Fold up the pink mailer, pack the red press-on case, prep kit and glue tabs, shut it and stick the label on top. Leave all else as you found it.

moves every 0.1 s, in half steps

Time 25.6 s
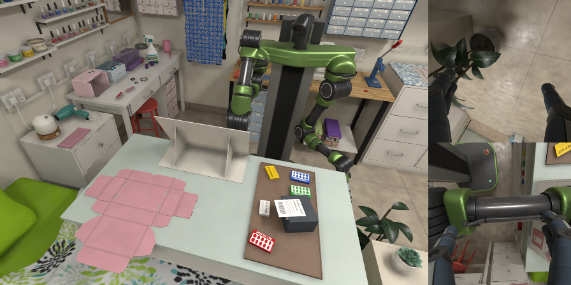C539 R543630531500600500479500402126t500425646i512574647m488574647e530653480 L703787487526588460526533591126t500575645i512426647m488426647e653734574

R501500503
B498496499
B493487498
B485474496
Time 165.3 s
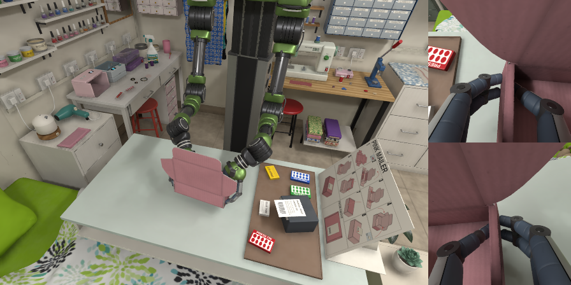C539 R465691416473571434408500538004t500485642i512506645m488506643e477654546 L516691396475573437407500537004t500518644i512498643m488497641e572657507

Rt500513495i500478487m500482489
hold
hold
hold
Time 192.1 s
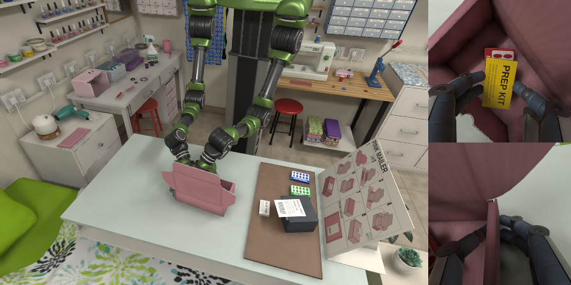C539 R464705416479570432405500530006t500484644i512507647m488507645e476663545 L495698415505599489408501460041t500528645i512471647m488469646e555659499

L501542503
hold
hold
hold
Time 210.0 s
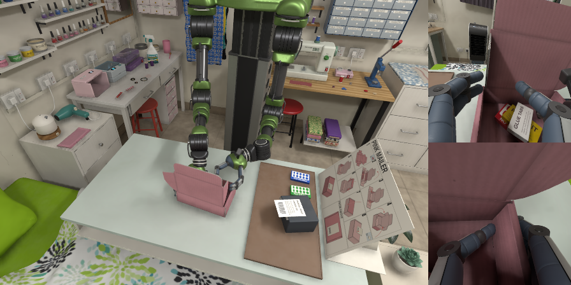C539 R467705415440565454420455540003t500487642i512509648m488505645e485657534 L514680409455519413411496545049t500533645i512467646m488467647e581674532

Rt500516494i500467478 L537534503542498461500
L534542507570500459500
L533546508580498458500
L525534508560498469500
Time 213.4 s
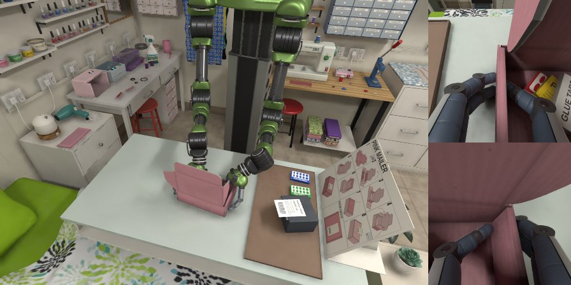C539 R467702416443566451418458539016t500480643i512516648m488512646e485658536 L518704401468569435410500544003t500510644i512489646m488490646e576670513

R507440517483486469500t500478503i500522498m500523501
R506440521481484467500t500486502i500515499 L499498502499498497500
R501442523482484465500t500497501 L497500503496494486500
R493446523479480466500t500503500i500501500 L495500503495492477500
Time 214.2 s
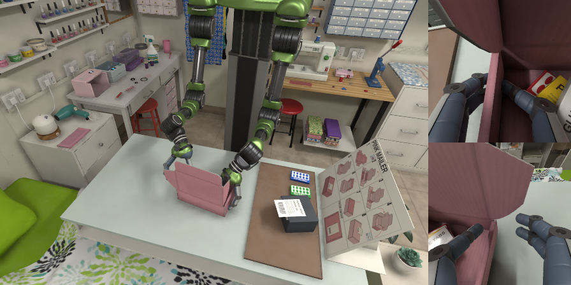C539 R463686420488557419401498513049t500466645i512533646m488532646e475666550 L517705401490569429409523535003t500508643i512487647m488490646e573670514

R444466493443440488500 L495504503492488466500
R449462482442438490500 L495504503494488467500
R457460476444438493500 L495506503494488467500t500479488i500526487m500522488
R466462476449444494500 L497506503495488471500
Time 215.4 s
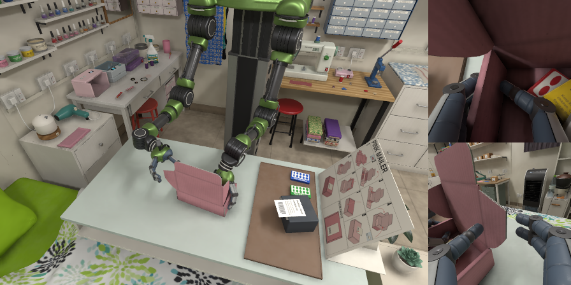C539 R458677414533517407406500466049t500466645i512533646m488532646e459655537 L516705401512566426414545526003t500508643i512485648m488490647e567669513

R547500485500524500500
R537500491500538500500
R528498496500550500500
R523498507500558500500
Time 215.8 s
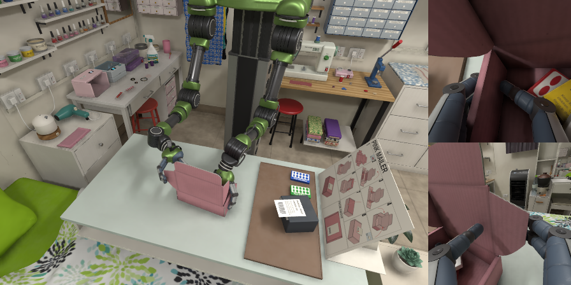C539 R463677412511518402401499489049t500466645i512533646m488532646e467662544 L516705401512566426414545526003t500508643i512485648m488490647e567669513

R520496515500562500500
R521498521498564499500 Lt500481491i500529484m500523487
R522500524498564499500
R526502523498562499500
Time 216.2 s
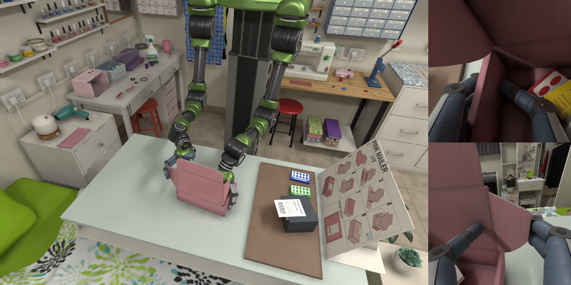C539 R466677415475518405403500526050t500466645i512533646m488534647e478669557 L516705401512566426414545526003t500508643i512485647m488490646e567669513

R529504522500558500500
R535504522496540499500m500498500
R541504523495516496500
R547506523495490490500
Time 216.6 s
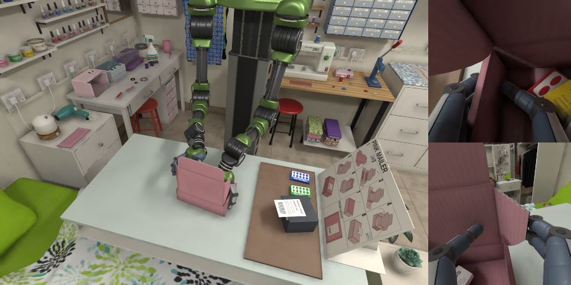C539 R471678419456517412411502545050t500466645i512533646m488534647e483671562 L516705401512566426414545526003t500508643i512485647m488490646e567669513

R550504520495470484500 Lt500482492i500530483
R549502511491458476500m500497499
R544494501484454470500
R538490487478456464500i500499500m500495499
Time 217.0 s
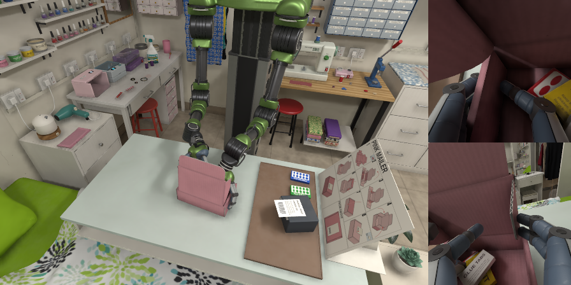C539 R480678420480516403404517523051t500466645i512534647m488535647e482672564 L516705401512566426414545525003t500508643i512485647m488490646e567669513

R531486474477460461500
R521486461480468464500m500495500
R510488449485476468500m500494500
R504492442490486478500
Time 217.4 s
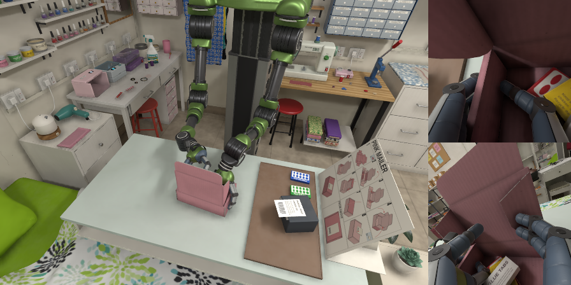C539 R484676413501507400407538502049t500466645i512533647m488532647e480669556 L516705401513566426414545525003t500508643i512485647m488490646e567669513

R497496444
R496498461
R497500482m500502500 Lt500483493i500531482
R500500519m500503500
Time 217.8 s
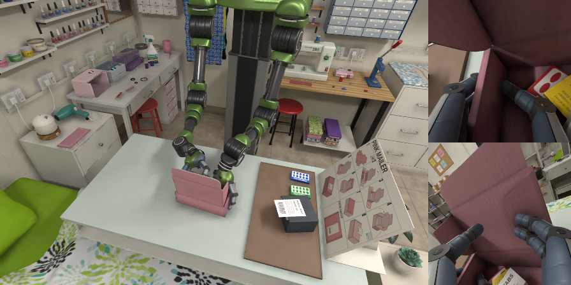C539 R483676407502506400409540500047t500466645i512532646m488529647e478665547 L516705401514565425414546524003t500508643i512485647m488491646e567669513

R504500552501500503500
R500502567507510517500m500502500
R493506567513522531500m500502500
R484506551519532540500m500502500
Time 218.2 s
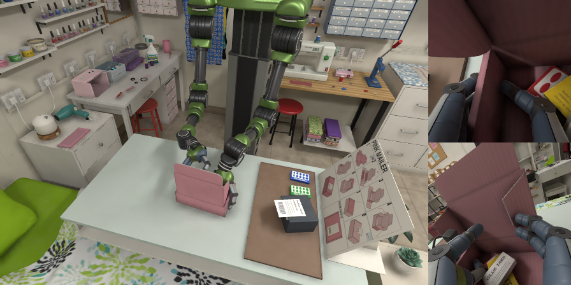C539 R483677417494511401405530509049t500466645i512532646m488532647e480669558 L516705401514565425414546524003t500508643i512485647m488491646e567669513

R477508539521538540500
R469504532519532540500
R467504531514522540500
R474492529520506548500 Li500532481
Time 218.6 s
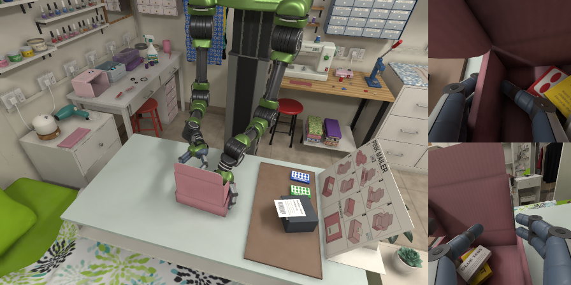C539 R477678423474517405404504527049t500466645i512532646m488533646e482672566 L516705401514565425414546524003t500508643i512485647m488491646e567668513

R483484528528494557500
R494470525536484564500
R501466523541480568500
R507462517545476569500
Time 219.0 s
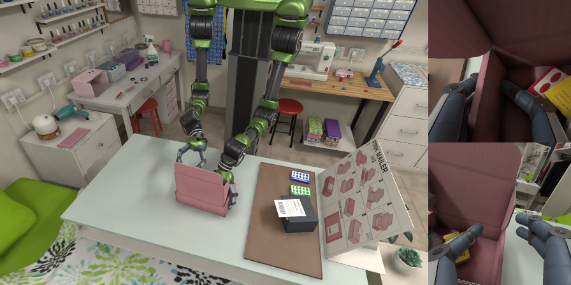C539 R477674427475527407408464515049t500466645i512532646m488533646e482672566 L516705401514565425414546524003t500508643i512485647m488491646e567668513

R512462510546476567500
R513462506548474568500 Lt500484493i500532480
R514460502550472568500
R517458499552470573500
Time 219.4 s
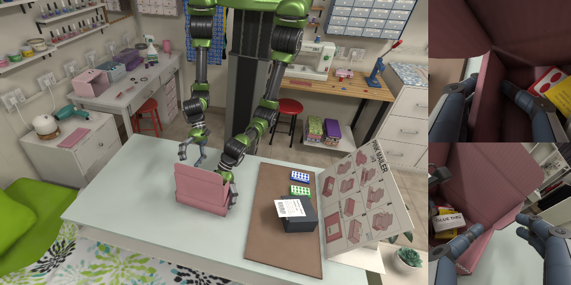C539 R479668428475541412430430486049t500466645i512532646m488533646e483668555 L516705401514565425414546524003t500508643i512485647m488491646e567668513

R520458498554468574500
R522460497554468574500
R521460498552470569500
R517472499539480550500
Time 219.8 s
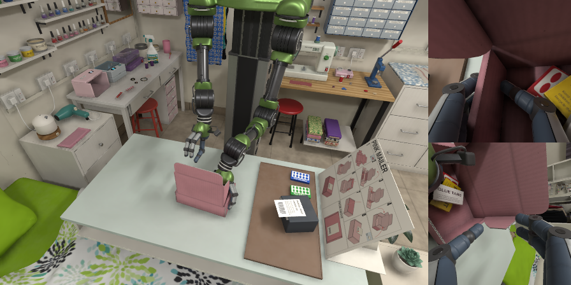C539 R482661427470555422470417453049t500466645i512532646m488533646e488660539 L516705401514565425414546524003t500508643i512485647m488491646e567668513

R510484501521490528500
hold
R499498502
hold
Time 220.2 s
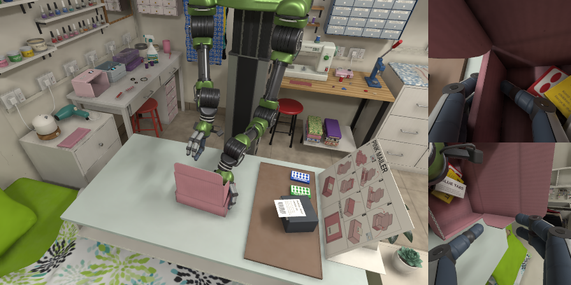C539 R483660427468557424478418447049t500466645i512532646m488533646e490657535 L516705401514565425414546524003t500508643i512485647m488491646e567669513

hold
Lt500484494i500533480
hold
R499500504
R499502504
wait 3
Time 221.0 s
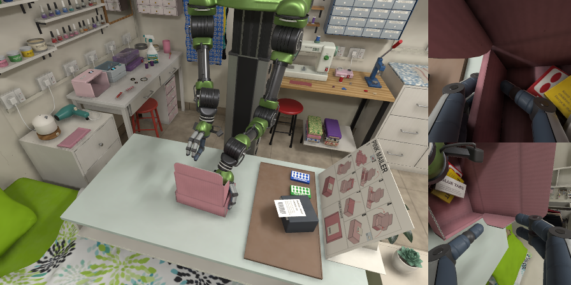C539 R483660428468557424478418447049t500466645i512532646m488533646e490657535 L516705401514565425414546524004t500509643i512485647m488491646e567669513

R497474457496498499500t500492500i500508500m500508500 L503504503502506507500t500485495i500530482m500521488
R494452414494494498500t500486500i500514500m500514500 L504504501505508518500t500490497i500524487m500517491
R492444388501492496500 L506502502506510527500t500492498i500521490m500514493
R494456393512492495500 L506502500507512530500t500494499i500518492m500512494
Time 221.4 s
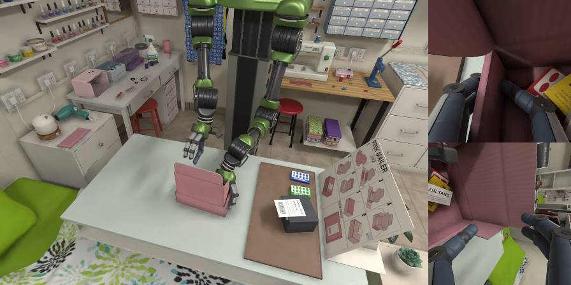C539 R482655416470556423478417448071t500455645i512543647m488544647e489650526 L517704401505567426411537528004t500509644i512485647m488491646e569669514

R493480416521494492500m500503500 L506502500507512530500t500495499i500515493m500510495
R494504439526494491500 L506502500507512532500t500495499i500513495m500509496
R497528470521496494500 L506502500507512532500t500495498i500511495m500508496
R499538489 L504500499507512532500t500495498i500510496m500507496
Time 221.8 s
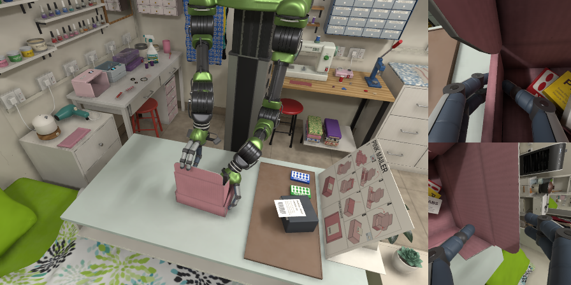C539 R481654404475567430477426437076t500453645i512546646m488546647e488635512 L517704401488570429408519535005t500511645i512487646m488491646e573670514

R499532502 L504500499509512532500t500495498m500506497
L504500501507510532500t500495499
R499504504 L504500501505506523500i500508497m500506498
L501500503502504513500t500495498
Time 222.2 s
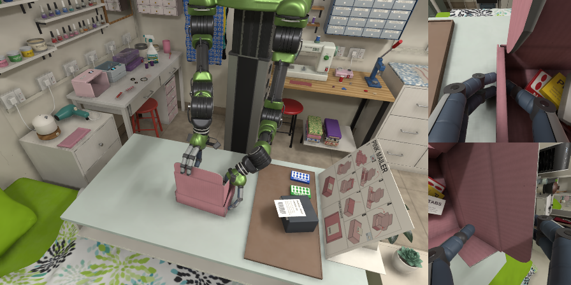C539 R481659404475568431477427436076t500453645i512546646m488546647e488635513 L518704401472569433409502541005t500512646i512489646m488490645e575670513

L499500502t500495498i500506498m500505498
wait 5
R499498504
hold
hold
hold
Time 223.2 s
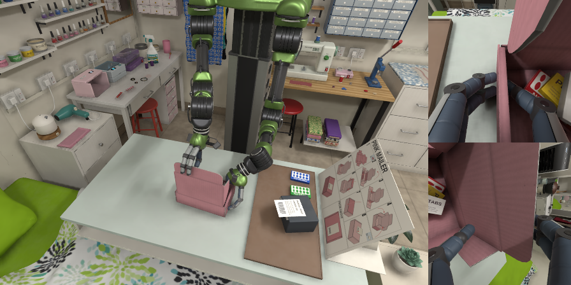C539 R481659404475568431477427436076t500453645i512546646m488546647e488636513 L518704401470568434409500541005t500512645i512489646m488490645e575670513

R499504504481500507500 Lt500488494i500511495m500510496
R499510504462500513500 Lt500479488i500518491m500517492
R499518508448498517500 L499502502t500473484i500522488m500521489
R501514511443498520500 L499502502t500474485
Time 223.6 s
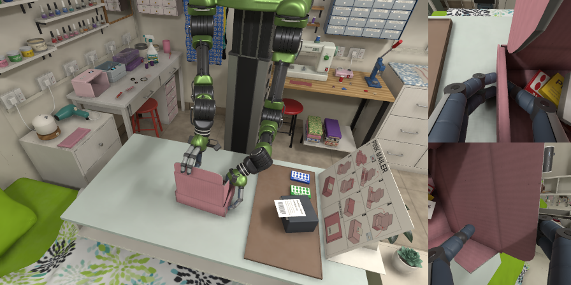C539 R481660404472554421482416449076t500453645i512546646m488546647e489644520 L517705400470568434409500541003t500511644i512489645m488491645e575670513

R503512516441500519500 L499504502i500522489
R506510521441500519500 L499506502
R507512523443500520500
R507514525443500522500m500499500
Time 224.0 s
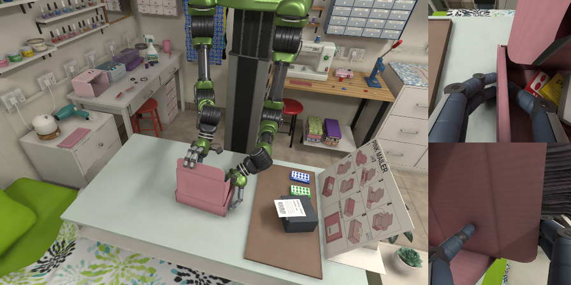C539 R482661406468522408492402480077t500453645i512547646m488547647e490658536 L517705400470568433409500541003t500510644i512490645m488491645e575670513

R505520523443500522500
R504528520443500522500m500498500
R503540516443500520500t500500501
R504550514448500519500i500497501m500497500
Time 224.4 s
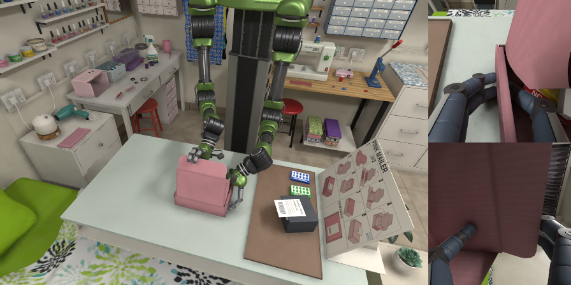C539 R483663410466487407504401512079t500453645i512549646m488549646e490665548 L517705400470568433409500541003t500511644i512489645m488492644e575670513

R508560515t500500501m500495500
R509566518492498504500i500494500 Lm500519491
R507564517521500494500t500505500i500494501m500495501
R505556516538500487500t500514498i500489500m500490500
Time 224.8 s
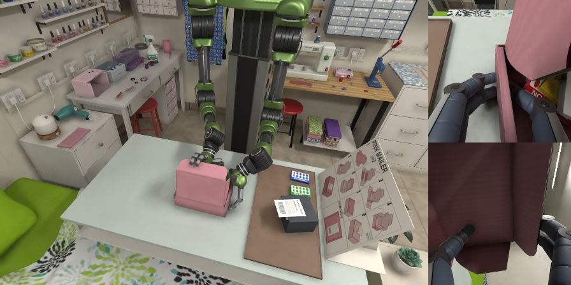C539 R484673412468476408507403523079t500453646i512550646m488550646e490667553 L517705400470568433409500541003t500511644i512489645m488492644e575670513

R502550507545500485500t500521497i500484500m500483500
R501546498543500484500t500495500i500496500m500496500
R498534493531500489500i500498500m500498500
R499518497519500493500m500501500
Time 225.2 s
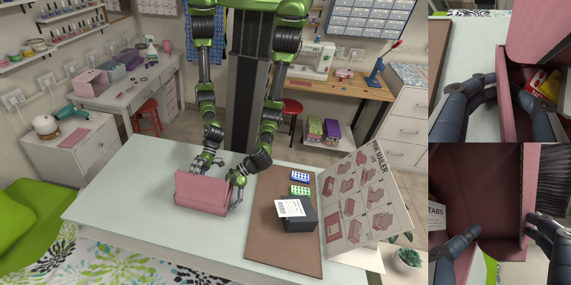C539 R484680413467500406499400500072t500459645i512548647m488547647e490666551 L517705400470568433409500541003t500511644i512489645m488492644e575670513

R502482507516500495500i500497500
R505450516521500492500i500495500m500497500
R506432514533500489500
R504434508540500486500i500495500m500497500
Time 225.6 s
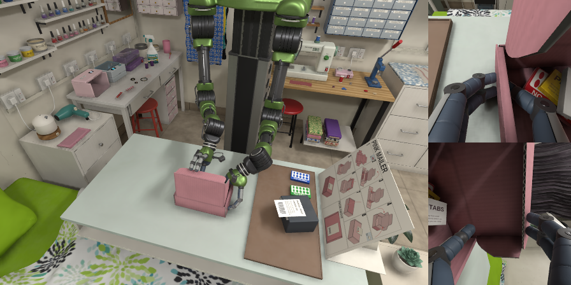C539 R485675415467512406495401489077t500453646i512547646m488547646e490666549 L517705400470568433409500541003t500511644i512489645m488492644e575670513

R501444498545500485500i500496500
R497454489545500483500
R491466474545500483500m500500501
R487478462543500484500m500501500
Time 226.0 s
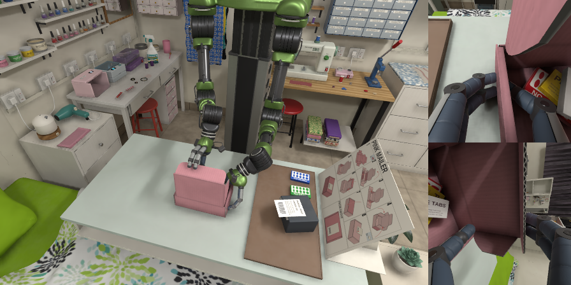C539 R485667413469539413486408463075t500453646i512544646m488546647e490658536 L517705400470568433409500541003t500511644i512489645m488492644e575670513

R483492455538500487500i500501500
R482506452530500491500i500502500
R485522462519500493500 Lt500474485m500518492
R489532475510500495500
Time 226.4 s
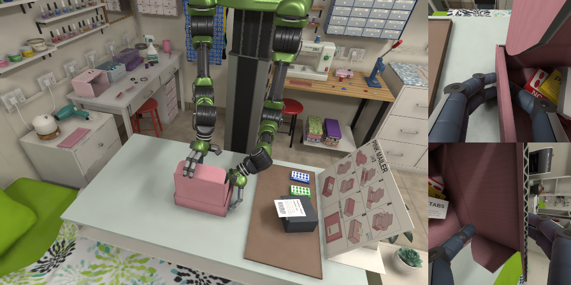C539 R482668405472557422481418447076t500453646i512545646m488546647e489646522 L517705400470568433409500541003t500511644i512489645m488492645e575670513

R495528490
hold
hold
R499500502
hold
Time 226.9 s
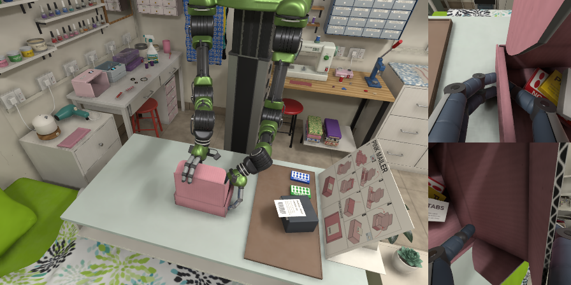C539 R481672404473558423480419445076t500453646i512546646m488547647e488645521 L517705400470568433409500541003t500511644i512489645m488491645e575670513

hold
Lt500486493i500512495m500509496
Lt500501500i500501500m500501500
Lt500501500i500499500m500499500
Lt500502500i500497500m500497500
Lt500503500i500496500m500496500
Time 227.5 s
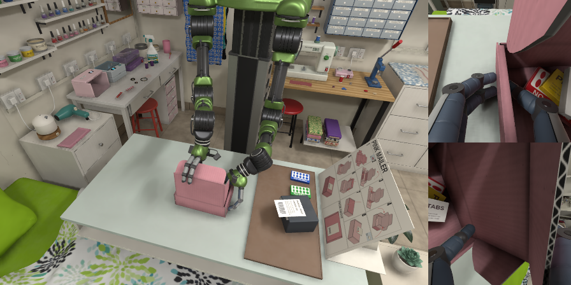C539 R481672404473558423480419445076t500453646i512546646m488547647e488645521 L517705400470568434409500541008t500514645i512487645m488490644e575670513

Lt500508500i500491500m500490501
Lt500519500i500483501m500478502
Lt500524500i500478501m500467501
Lt500517500m500466500
